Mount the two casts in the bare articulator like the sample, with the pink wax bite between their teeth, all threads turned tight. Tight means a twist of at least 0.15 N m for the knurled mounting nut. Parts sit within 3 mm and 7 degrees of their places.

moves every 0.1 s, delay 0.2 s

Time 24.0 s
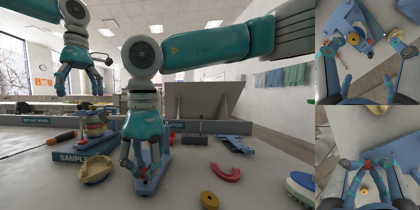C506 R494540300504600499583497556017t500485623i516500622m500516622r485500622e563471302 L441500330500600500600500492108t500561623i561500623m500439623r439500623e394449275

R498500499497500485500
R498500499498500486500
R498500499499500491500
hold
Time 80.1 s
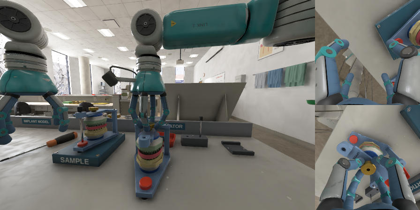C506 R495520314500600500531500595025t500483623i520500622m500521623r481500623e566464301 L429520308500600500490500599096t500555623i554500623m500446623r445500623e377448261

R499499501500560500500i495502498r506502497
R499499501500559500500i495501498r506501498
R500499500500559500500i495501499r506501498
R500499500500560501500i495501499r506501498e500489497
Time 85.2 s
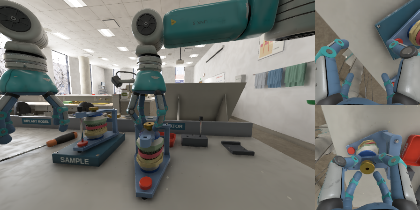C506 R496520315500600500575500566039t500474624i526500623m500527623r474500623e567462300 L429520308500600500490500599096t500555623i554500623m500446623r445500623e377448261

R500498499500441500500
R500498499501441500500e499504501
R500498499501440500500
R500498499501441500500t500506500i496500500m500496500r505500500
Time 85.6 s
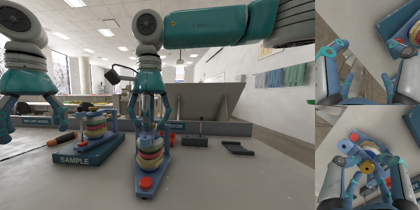C506 R496520315500600500497500600039t500474624i526500623m500527623r474500623e567465301 L429520308500600500490500599096t500555623i554500623m500446623r445500623e377448261

R500499500500441500500i495500500m500495500r506500500
R500499499500445500500t500506500m500495500
R500499499500465500500t500506500i495500500m500495500r506500500
R500498499501487500500t500501499i495500500m500495500r506500500
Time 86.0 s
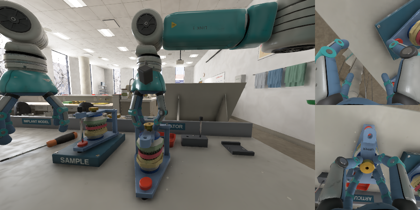C506 R496520315500600500422500562032t500479624i523500623m500524623r477500624e567467301 L429521308500600500490500599096t500555623i554500623m500446623r445500623e377448261

Ri495500500m500495500r504500500
R500499499500500500500t500505498i498500499m500497499r504500498
Rt500509497i493500497m500493497r509500496
R500499499500504500500t500510497i491500496m500492496r510500495
R500499499500524500500t500507497i493500496r509500496
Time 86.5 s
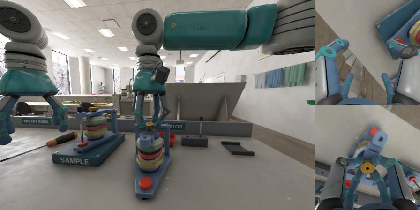C506 R496520315500600500411500545027t500480623i520500624m500520624r480500624e567468301 L429521308500600500490500599096t500555623i554500623m500446623r445500623e377448261

R500499499500546500500t500506498i494500497m500493497r508500497
R500499499500557500500i495500498m500494497r507500497e499493499
R500498499500559500500t500505498r506500497
R500499500499559500500m500495498
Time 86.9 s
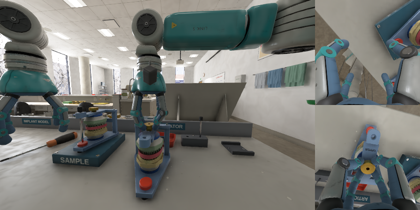C506 R496520315500600500431500572025t500481624i520500623m500520623r481500624e567468301 L429521308500600500490500599096t500555623i554500623m500446623r445500623e377448261

R500499500499559501500
R500499499500559500500i495500498r506500498
R500499499500560500500
R500499500500560500500e499490498
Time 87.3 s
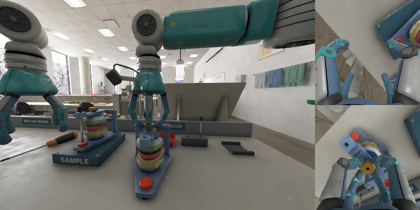C506 R496520315500600499510501599026t500481624i520500623m500520623r481500623e567465301 L429520308500600500490500599096t500555623i554500623m500446623r445500623e377448261

R500499500500559500500
R500499499500559500500
R501499499499559500500
R501499499499560500500
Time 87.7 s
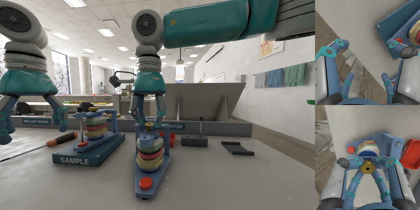C506 R496520315500600500577500564026t500481624i520500623m500520623r480500623e566462300 L429520308500600500490500599096t500555623i554500623m500446623r445500623e377448261

R500499499500560500500
R500499499500559500500
R500499499499559500500e497490497
R500499499499559500500
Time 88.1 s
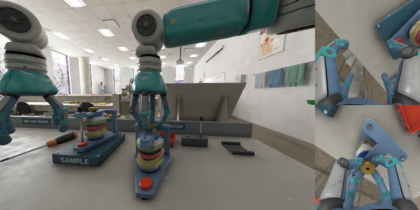C506 R496520315500600500598500482026t500481624i520500623m500520623r480500623e566459299 L429521308500600500490500599096t500555623i554500623m500446623r445500623e377449261

R500499498500559499500
R501499498500559499500
R500499498499559500500
R500499499499560500500
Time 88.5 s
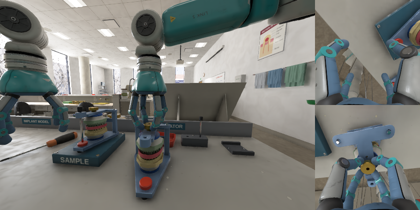C506 R496520315500600500540500408026t500481624i520500623m500520623r481500623e565454298 L429520308500600500490500599096t500555623i554500623m500446623r445500623e377448261

R500500499500560500500
R500500498500559500500e495486494
R500499498500559500500
R500499499499559500500
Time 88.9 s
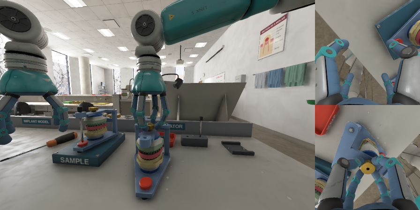C506 R496520315500600500456500410026t500481624i520500623m500520623r481500623e564450296 L429520308500600500490500599096t500555623i554500623m500446623r445500623e377448261

R500500499499555500500
R500500499500535500500i494500498m500493497r507500497
R499499499500513500500
hold
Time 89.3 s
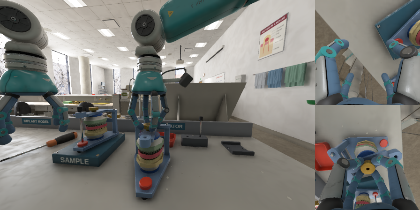C506 R496520315500600500403500474026t500481623i520500623m500520623r481500623e562444294 L429520308500600500490500599096t500555623i554500623m500446623r445500623e377448261

R500500499500500500500m500494498
hold
R500499499
Rt500504499i496500498m500495498r505500498
Rt500501499i499500499m500498499r502500499
Rt500499500i501500500m500501500r499500500
Rt500498500i502500500m500502500r498500500
Rt500497500i503500500m500503500r497500500
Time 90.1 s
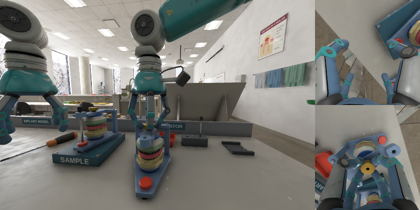C506 R496520315500600500401500486027t500480624i521500623m500521623r480500623e561443293 L429520308500600500490500599096t500555623i554500623m500446623r445500623e377448261

Rt500496500i505500500m500505500r496500500
Rt500494500r495500500
Rm500503500
Rt500498499
hold
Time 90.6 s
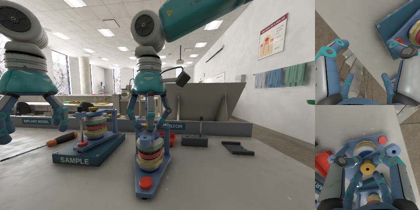C506 R496520315500600500401500486037t500475624i525500623m500525623r476500623e561443293 L429520308500600500490500599096t500555623i554500623m500446623r445500623e377448261

R500499499500496500500
R500498499500476500500
R500498499500454500500
R500498500501444500500
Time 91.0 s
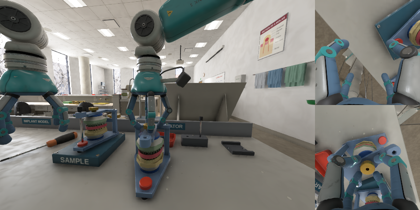C506 R496520315500600500401500483038t500474623i526500623m500526623r474500623e561444293 L429520308500600500490500599096t500555623i554500623m500446623r445500623e377448261

R500499500501441500500
R500498499500441500500
R500498499500441500500
R500499499501441501500
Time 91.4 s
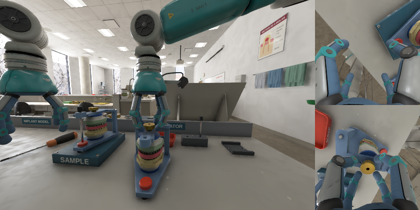C506 R496520315500600500440500420038t500474623i526500623m500526623r474500623e563449296 L429520308500600500490500599096t500555623i554500623m500446623r445500623e377448261

R500499499501441501500
R500499499500441500500
R500498499500441500500e501506502
R500498499501441500500
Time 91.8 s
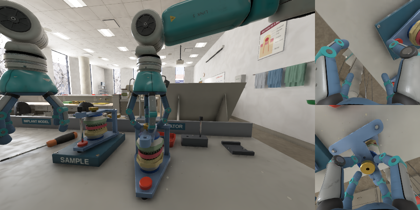C506 R496520315500600500522500403038t500474623i526500623m500526623r474500623e565454298 L429520308500600500490500599096t500555623i554500623m500446623r445500623e377448261

R501498499501441500500
R501499499500441500500
R500499500500440500500
R499499499501441501500
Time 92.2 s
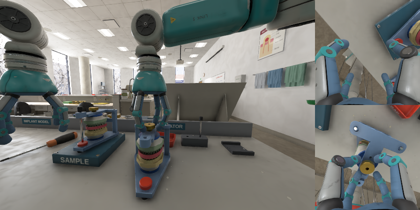C506 R496520315500600500593500464038t500474623i526500623m500526623r474500623e566457299 L429520308500600500490500599096t500555623i554500623m500446623r445500623e377448261

R500499499501441501500
R500498499501441500500
R500498499501441500500
R500499499500441500500
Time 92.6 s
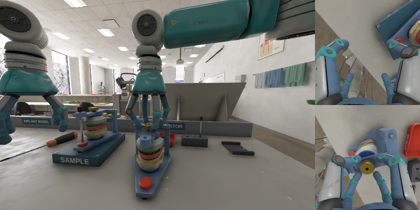C506 R496520315500600500587500549038t500474623i526500623m500526623r474500623e567461300 L429520308500600500490500599096t500555623i554500623m500446623r445500623e377448261

R501499499500441500500
R500499500501441500500
R500498499501441500500
R500498499501441500500
